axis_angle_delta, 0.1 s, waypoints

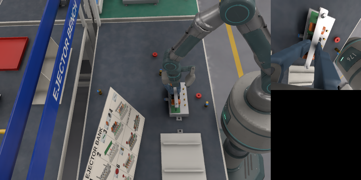R 428 -30 97, -17 -2 -98, -97 -16 17, 17. Base. Camera 442 728 1227, 15 -54 -83, -98 -18 -6

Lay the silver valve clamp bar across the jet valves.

position: 0.0 0.0 0.0; rotation: -0.98 0.17 -0.10 0.3; gripper: 2.7
base: 0.0 0.0 0.0
